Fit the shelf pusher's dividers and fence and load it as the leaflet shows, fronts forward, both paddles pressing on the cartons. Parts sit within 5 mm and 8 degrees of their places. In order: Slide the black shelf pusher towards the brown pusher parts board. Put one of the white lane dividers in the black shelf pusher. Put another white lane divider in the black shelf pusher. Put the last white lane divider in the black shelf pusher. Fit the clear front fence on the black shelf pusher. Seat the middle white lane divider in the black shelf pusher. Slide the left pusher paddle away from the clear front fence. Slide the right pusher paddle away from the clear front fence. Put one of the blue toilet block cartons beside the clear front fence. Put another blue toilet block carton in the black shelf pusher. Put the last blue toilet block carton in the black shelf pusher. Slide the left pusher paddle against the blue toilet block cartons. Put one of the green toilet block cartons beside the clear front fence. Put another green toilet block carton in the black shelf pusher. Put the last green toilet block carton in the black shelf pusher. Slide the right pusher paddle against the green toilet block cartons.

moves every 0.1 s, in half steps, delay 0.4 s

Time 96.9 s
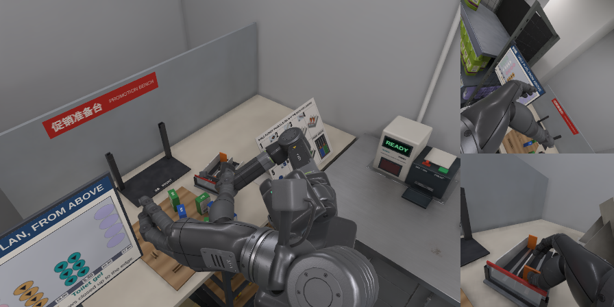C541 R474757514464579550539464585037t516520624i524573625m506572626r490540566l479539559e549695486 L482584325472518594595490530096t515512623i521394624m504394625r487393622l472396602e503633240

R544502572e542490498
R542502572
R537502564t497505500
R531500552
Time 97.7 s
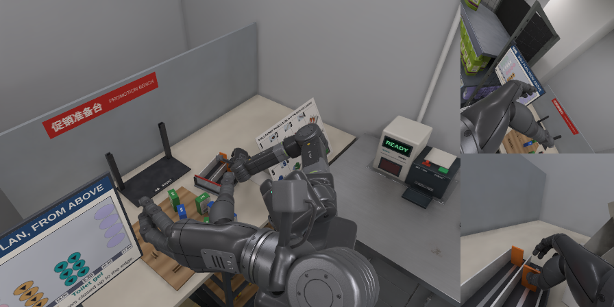C541 R489758539464579550539464585038t516520625i524573625m506572626r490540566l479539559e564692485 L482584325472518594595489530096t515512623i521394624m504394625r487393622l472396602e503633240

Rt500501500
R498498500
hold
Rt500500499
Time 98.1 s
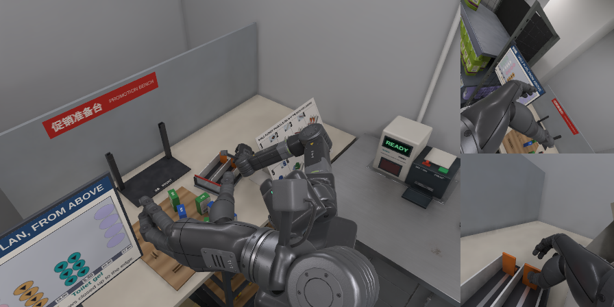C541 R493759544464579550539464585034t514523624i524573625m506572626r490540566l479539559e566692485 L482584326472518594595490530096t515512623i521394624m504394625r487393622l472396602e503633240

hold
R496488498
R496470496500498500500t501501500
R485458481500486496500t501495500i500505500m500506500
R466460454501466488500t501494501
R448468429501448482500
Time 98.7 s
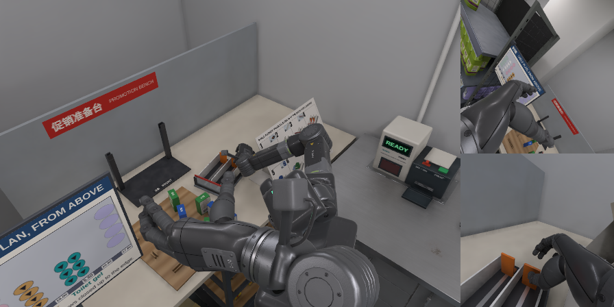C541 R493758544465579550539464585036t514522624i524573625m506572626r490540566l479539559e566692485 L482584326472518594595490530096t515512623i521394624m504394625r487393622l472396602e503633240

R438474415501438478500
R433480411503436476500t500499500
R433484411507436474500
R433486411511436473500
